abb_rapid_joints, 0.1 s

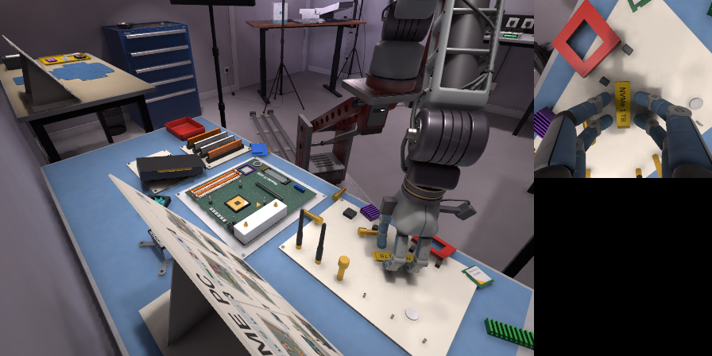R joints 30 59 85 0 36 -9, 784 -319 15, 1 0 -100, 93 -36 1, 31, tips 18 -23 147, 18 23 147, -18 23 146, -18 -23 147. Torso joints 504. Base. Camera 1050 -637 439, -79 18 -59, 23 97 -1
MoveAbsJ [29.9,58.5,85.1,0.0,35.9,-9.1], vmax, fine, tool0;
g_MoveTo 30.8;
Set_thumb [18.4,-23.4,146.9];
Set_index [18.4,23.4,146.8];
Set_middle [-18.4,23.4,146.5];
Set_ring [-18.4,-23.5,146.7];
Set_torso [504.1];
Set_base [0.0,0.0,0.0];

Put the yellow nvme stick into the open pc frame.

MoveAbsJ [29.9,58.6,85.1,0.0,35.9,-9.1], vmax, fine, tool0;
g_MoveTo 20.2;
Set_thumb [18.4,-17.5,146.9];
Set_index [18.4,18.2,146.8];
Set_middle [-18.4,18.4,146.5];
Set_ring [-18.4,-18.3,146.7];
